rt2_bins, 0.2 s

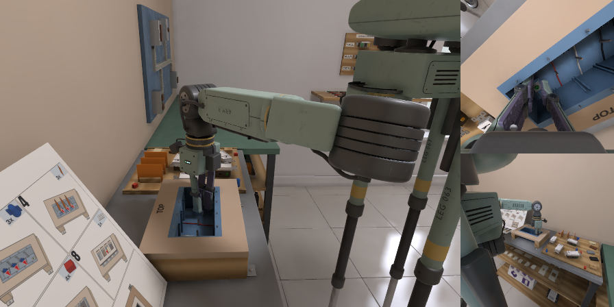R 618 -49 38, 1 0 -100, 73 68 0, 14. Base. Camera 700 553 405, -23 -90 -37, -97 23 2

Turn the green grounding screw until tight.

0 128 128 128 128 128 94 239 128 128 128
